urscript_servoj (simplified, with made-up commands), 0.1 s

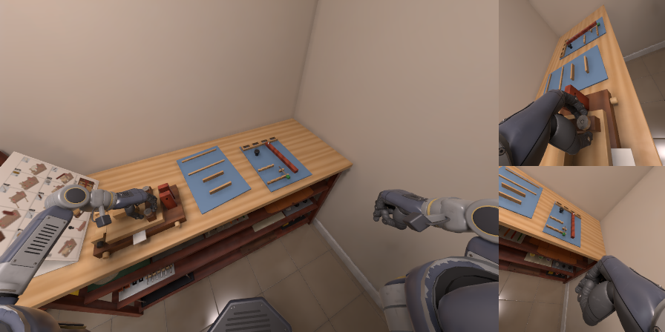R joints 106 42 -52 129 65 -105 -7, 303 -389 262, -1 0 -100, 100 1 -1, 0, tips 21 44 80, 17 48 124, 6 44 75, -10 40 66, -22 38 59. L joints 82 60 -85 84 87 -66 -49, 467 360 118, -1 0 -100, -72 70 0, 30, tips 15 -25 124, 24 -70 125, 6 -69 125, -10 -41 58, -22 -41 53. Torso joints 689. Base. Camera 112 -6 702, 70 -6 -72, -9 -100 0
right: servoj([1.8579, 0.7312, -0.9161, 2.2446, 1.1336, -1.8347, -0.1248])
right: rq_move(255)
right: set_thumb([0.021, 0.044, 0.080])
right: set_index([0.017, 0.048, 0.124])
right: set_middle([0.006, 0.044, 0.075])
right: set_ring([-0.010, 0.040, 0.066])
right: set_little([-0.022, 0.038, 0.059])
left: servoj([1.4285, 1.0484, -1.4834, 1.4673, 1.5149, -1.1463, -0.8618])
left: rq_move(176)
left: set_thumb([0.015, -0.025, 0.124])
left: set_index([0.024, -0.070, 0.125])
left: set_middle([0.006, -0.069, 0.125])
left: set_ring([-0.010, -0.041, 0.058])
left: set_little([-0.022, -0.041, 0.053])
set_torso([0.689])
set_base([0.000, 0.000, 0.0000])

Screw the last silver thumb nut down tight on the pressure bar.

right: servoj([1.8541, 0.7317, -0.9183, 2.2424, 1.1299, -1.8325, -0.1235])
right: set_index([0.017, 0.047, 0.125])
right: set_middle([0.006, 0.044, 0.074])
right: set_ring([-0.010, 0.040, 0.067])
left: servoj([1.5213, 0.9544, -1.5167, 1.6615, 1.1353, -1.0488, -0.2916])
left: set_thumb([0.015, -0.024, 0.124])
left: set_index([0.024, -0.069, 0.125])
left: set_ring([-0.010, -0.042, 0.062])
left: set_little([-0.021, -0.039, 0.056])
set_base([0.000, 0.000, 0.0001])
